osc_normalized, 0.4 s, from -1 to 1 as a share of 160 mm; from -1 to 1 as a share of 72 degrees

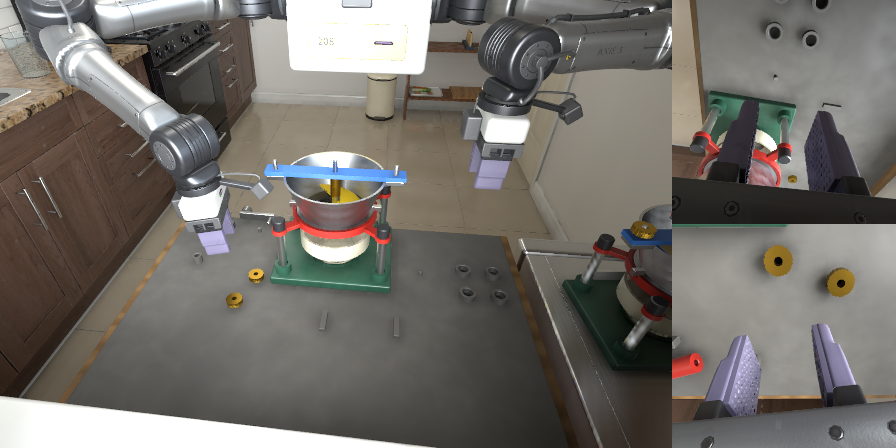R 493 -197 111, 0 12 -99, 98 18 2, 42. L 444 227 239, 0 0 -100, 100 2 0, 38. Base. Camera 1001 64 549, -79 -9 -61, -12 99 0

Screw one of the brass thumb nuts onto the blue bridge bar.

[-0.020, 0.148, -0.228, 0.030, 0.014, -0.222, 0.10, 0.013, 0.086, -0.015, 0.000, 0.000, 0.000, 0.18, 0.000, 0.000, 0.000]
